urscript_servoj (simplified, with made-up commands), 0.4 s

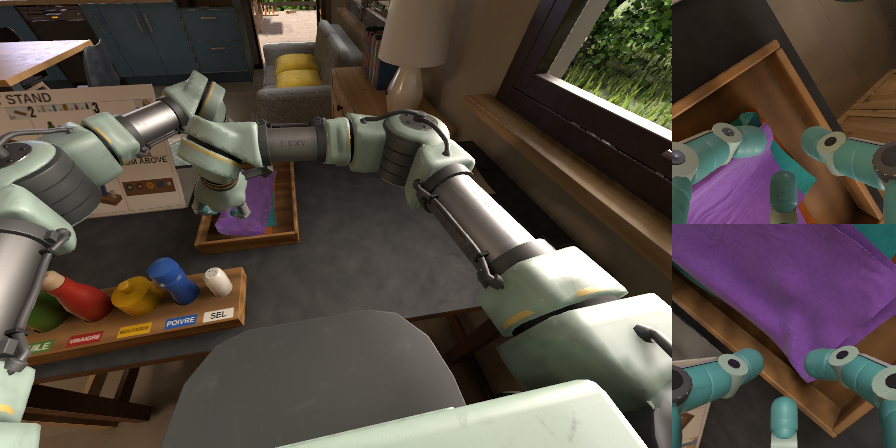R joints 91 -1 -87 90 -145 92 71, 540 165 92, 45 28 -85, -89 14 -42, 30, tips 0 -23 147, 20 12 147, -20 12 147. L joints 92 19 -91 59 -137 81 19, 762 172 87, 55 7 -84, 84 -6 54, 26, tips 0 21 147, 18 -11 147, -18 -11 147. Torso joints 245. Base. Head -10 48. Camera 105 -12 478, 65 -12 -75, -17 -98 0
right: servoj([1.5896, -0.0181, -1.5107, 1.5757, -2.5227, 1.6138, 1.2346])
right: rq_move(201)
right: set_thumb([0.000, -0.023, 0.147])
right: set_index([0.020, 0.012, 0.147])
right: set_middle([-0.020, 0.012, 0.147])
left: servoj([1.6102, 0.3364, -1.5881, 1.0298, -2.3930, 1.4173, 0.3365])
left: rq_move(208)
left: set_thumb([0.000, 0.021, 0.147])
left: set_index([0.018, -0.011, 0.147])
left: set_middle([-0.018, -0.011, 0.147])
set_torso([0.245])
set_base([0.000, 0.000, 0.0000])
set_head([-0.1745, 0.8388])

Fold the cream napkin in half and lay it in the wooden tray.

right: servoj([1.6789, 0.0225, -1.4800, 1.5984, -2.4043, 1.6947, 1.1480])
right: rq_move(200)
left: servoj([1.6752, 0.3483, -1.5770, 1.0451, -2.3346, 1.4945, 0.2876])
left: rq_move(207)
left: set_index([0.019, -0.011, 0.147])
left: set_middle([-0.019, -0.011, 0.146])
set_base([0.000, 0.000, -0.0002])
set_head([-0.1761, 0.8389])
